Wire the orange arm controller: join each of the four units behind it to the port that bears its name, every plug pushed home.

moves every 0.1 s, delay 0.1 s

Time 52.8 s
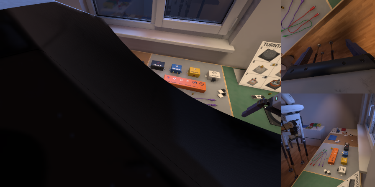C554 R608596285500600500577500437110e591568201 E540554

hold
E490496
E465488
E433477
E408469
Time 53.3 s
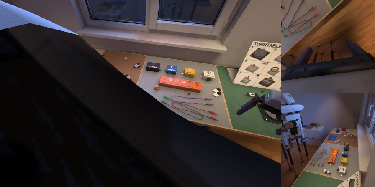C553 R604597293500600500582500443110e593569208 E536553

E401466
E416471
E447482
hold
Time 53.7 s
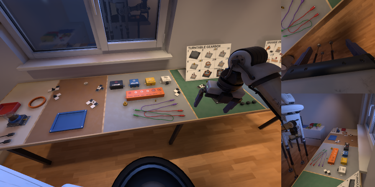C545 R573599326500600500598500478110e595571243 E513545

hold
hold
hold
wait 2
R495502502499502501460e500496501
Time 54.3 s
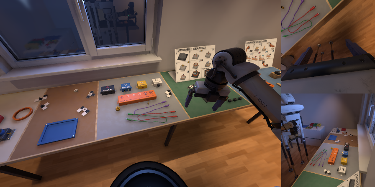C544 R567600329500600500599500484110e594572248 E510544

R489504505498505503460e499489504
R481508509496509505460e497479509
R474511511495512506460e495473513
R469512513494514507460e494472516
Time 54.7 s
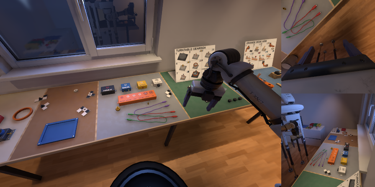C544 R563602332496600497597504477087e593567250 E510544

R466513515494515508471e494480521
R466514516494515509500e496494524
R466514516494515509500e498506525
R466513515494515509500e498509524
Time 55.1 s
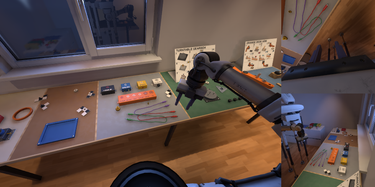C544 R548607338483598490589511455044e591559259 E510544

R466513515494515509500
R466513516494515508500
R465513516494515508500e497519524
R465513517494516509500e497521522
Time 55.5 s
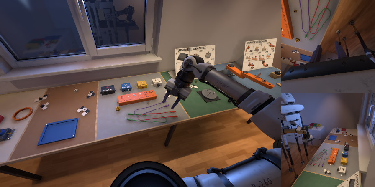C544 R533613344468594486575516435044e589563270 E510544

R466513517494516509500e496517520
R466514515494515508500
R466515514494515509500
R467517513494515509500
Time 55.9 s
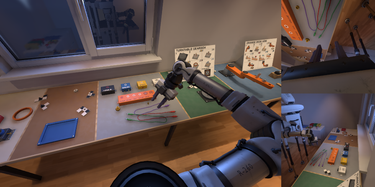C544 R518619351453587486555516418044e588571279 E510544

R468519512494515508500
R468520511494516508500
R468520511494516509500
R468520510494515509500
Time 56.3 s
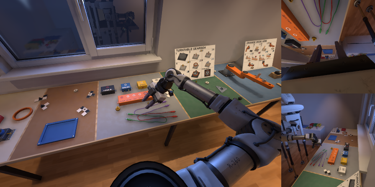C544 R504627356440579490533513406044e586579284 E510544

R468521510494515508500
R469521510494515508500
R470520510494515508500
R475521508495513507500
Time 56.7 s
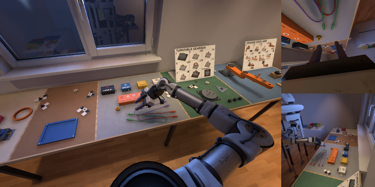C544 R490636361429570497509506401044e584588288 E510544

R481522506497510505500
R489520504498506503500
R495516502
R499510501
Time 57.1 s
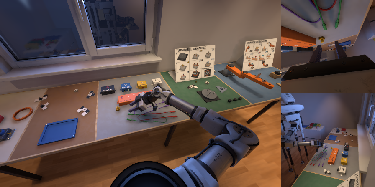C544 R481645364424565504494500400044e582595290 E510544

R500505500
hold
hold
hold
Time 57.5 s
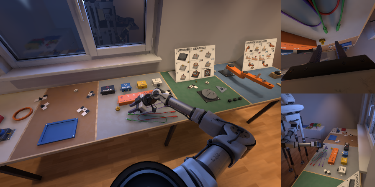C544 R481648364424564505494500400044e581597291 E510544

R499505500500500500481
R499511499e499502501
R498518499500501500500
R498523500
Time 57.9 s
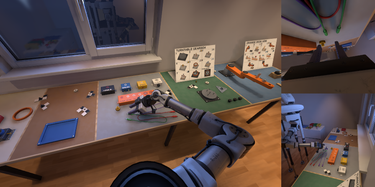C544 R480651364424564505494500400040e581597291 E510544

R498524500500501500500
R499520500
R499514499
R500510500
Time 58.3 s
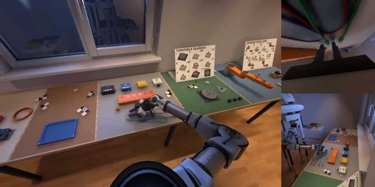C544 R480661363424564506492500400025e580602291 E510544

R500507500
hold
R500506500
hold
hold
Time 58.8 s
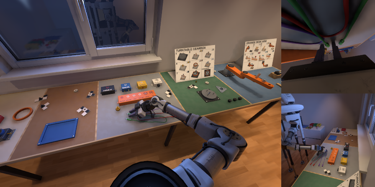C544 R479662364423564506492500400024e579604291 E510544

R500504500500500499475
R500501500
hold
hold
hold
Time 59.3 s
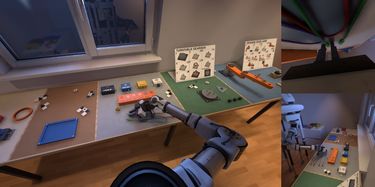C544 R479662364424564506492500400012e579603291 E510544

hold
R500500500
R500496500
R500490500
R500483501501499499500
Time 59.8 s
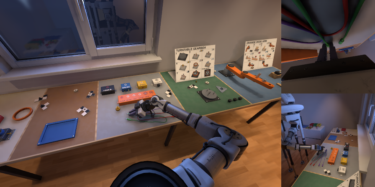C544 R479660363424564506492500400010e580603291 E510544

R500479502502497498500
R500481503505494496500
R499486505507492494500
R499489506509490492500
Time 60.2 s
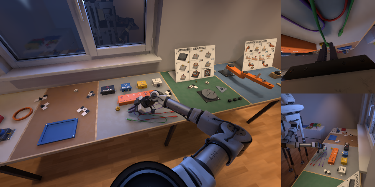C544 R479653364426567505499506400010e580597292 E510544

R500492507511489491500
R500492508512488490500
R499492508511488490500
R499493508511488490500
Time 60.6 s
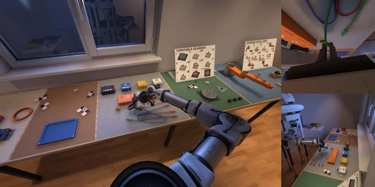C544 R479649367435576505517521404010e578590298 E510544

R500494508511488491500
R500494509511488491500
R499494510511488490500
R499494510511489490500
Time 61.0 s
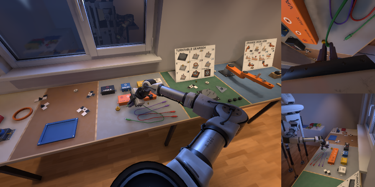C544 R479646371446584507538532413010e575583303 E510544

R499494510511489491500
R499495510511488491500
R499495511511488490500
R499494511511488490500
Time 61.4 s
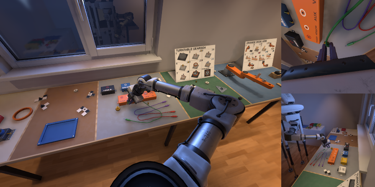C544 R478644376456589513557539428010e571576307 E510544

R499494511511488490500
R499495511512488491500
R498495511512488491500
R498495512511488490500
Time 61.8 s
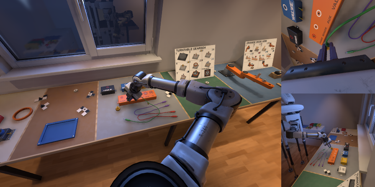C544 R478641380466591522575541447010e567571311 E510544

R499495512511489490500
R499495512511489491500
R498495512511488491500
R498495512511488490500
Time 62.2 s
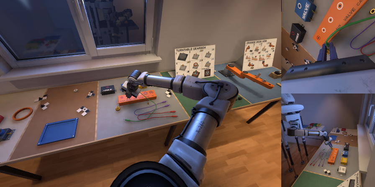C544 R477639386474591532588536468010e563566313 E510544

R498496512511488490500
R498495512511488491500
R498495512511488491500
R498495512511489490500
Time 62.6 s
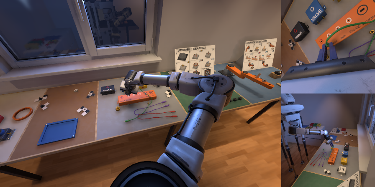C544 R476637391480588543596527490010e560562315 E510544

R497494512512489490500
R497493512512488491500
R498494512511488491500
R498497510510489491500
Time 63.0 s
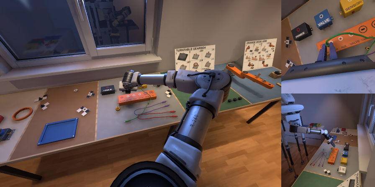C544 R475635396483582555599512511010e557558317 E510544

R498502508508491493500
R498512506506494495500
R499519504504496497500
R500520502
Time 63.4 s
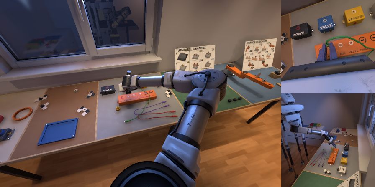C544 R474637400484577562597501524010e555558318 E510544

R500515500
R500510499
R500505500
hold
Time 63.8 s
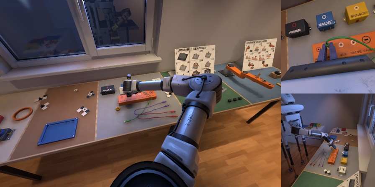C544 R474643400484577562597500525010e555563319 E510544

hold
hold
R502492499
R504483499
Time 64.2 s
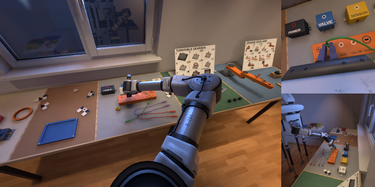C544 R474643400484577562597500525010e555563320 E510544

R506472500
R507464503
R503463512e498481495
R498468524e495498503
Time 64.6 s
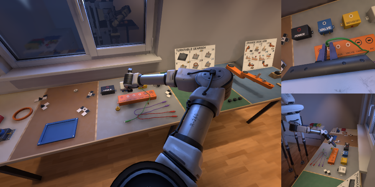C544 R476630401484577562597500525010e556555316 E510544

R492479536e486511514
R487489544
R485501545
R485513543
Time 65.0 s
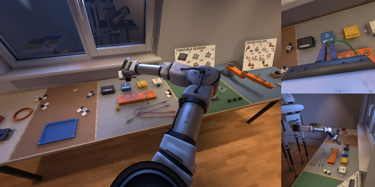C544 R472622417484577562597500525010e550557321 E510544

R487525539
R488532533
R491534523
R495532514
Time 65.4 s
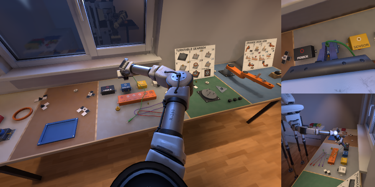C544 R466633432484577562597501525010e537567330 E510544

R498526507
R499519502
R500510500
R500505499
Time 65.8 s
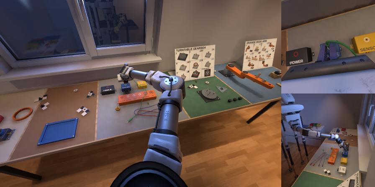C544 R465643435484577562597500525010e533575332 E510544

R500502500
R500501500
hold
hold
hold
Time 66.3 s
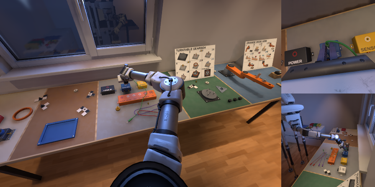C544 R465644435484577562597500525010e533575332 E510544

R500502500
R500505500
R500507500
R499508500
R499507500
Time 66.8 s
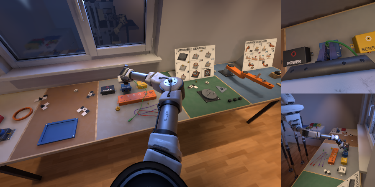C544 R466646435484577562597500525010e533576333 E510544

R500507500
R501507500
R500510500
R500513500
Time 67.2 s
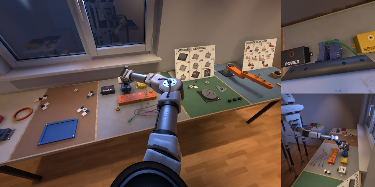C544 R465648435484576563597500525010e532578333 E510544

R500512500
R500511500
R500512501
hold
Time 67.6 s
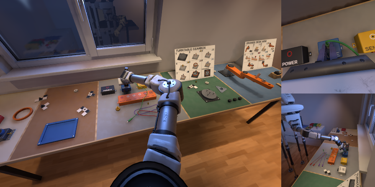C544 R465651435484576563597500525010e532579333 E510544

hold
R500505500
R500502500
R500500500
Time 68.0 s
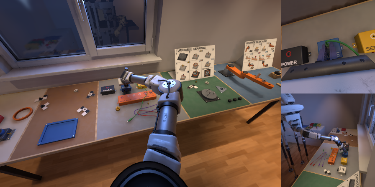C544 R465651435484576563597500525010e532579333 E510544

R500498500
hold
hold
R500501500500500500520
R500503500
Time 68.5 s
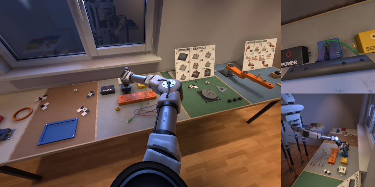C544 R465651435484577562597500525010e532579333 E510544

hold
hold
hold
hold
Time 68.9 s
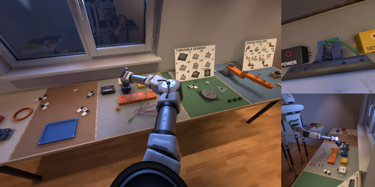C544 R465652435484577562597500525027e531579333 E510544

hold
R501496497500500500513
R502491492
R504482487
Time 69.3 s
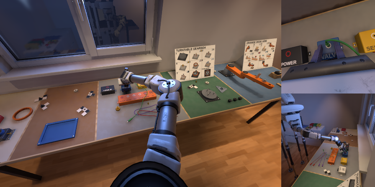C544 R465651434484577562597500525044e532579333 E510544

R505474482
R505466480
R505461480
R504458481
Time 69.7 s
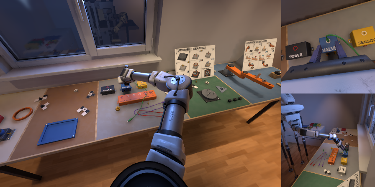C544 R467641427484577562597500525043e539570330 E510544

R504460483
R502469488
R501480493
R500491496
